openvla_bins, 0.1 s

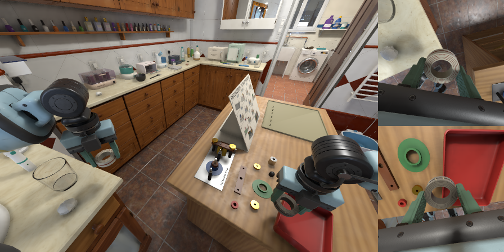R 291 228 374, 0 79 61, 87 30 -39, 57. L -268 103 406, 1 80 60, 86 -31 40, 56. Base. Head 9 37. Camera 489, 0 -80 -60

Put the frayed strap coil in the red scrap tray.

138 136 122 128 128 128 109 128 128 128 128 128 128 112 128 128 128 128 128
